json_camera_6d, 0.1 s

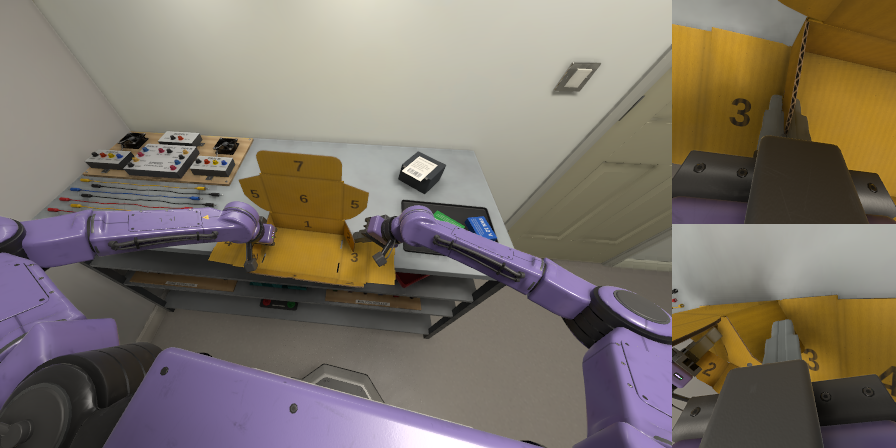R 63 40 700, -59 17 79, 75 48 46, 0. L -208 51 721, 4 26 96, 99 9 -7, 6. Base. Head 13 53. Camera 1474, 0 -60 -80
{"right": {"position": [0.063, 0.040, 0.700], "rotation": [0.302, -0.861, 0.410, 0.747, 0.481, 0.459], "gripper": 0.000}, "left": {"position": [-0.208, 0.051, 0.721], "rotation": [0.107, -0.961, 0.254, 0.993, 0.093, -0.068], "gripper": 0.006}, "base": [0.000, 0.000, 0.000], "head": [0.219, 0.925]}

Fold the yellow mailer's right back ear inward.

{"right": {"position": [0.025, 0.050, 0.692], "rotation": [0.338, -0.895, 0.289, 0.823, 0.431, 0.370], "gripper": 0.000}, "left": {"position": [-0.210, 0.059, 0.732], "rotation": [0.102, -0.959, 0.263, 0.994, 0.087, -0.067], "gripper": 0.006}, "base": [0.000, 0.000, -0.001], "head": [0.217, 0.923]}
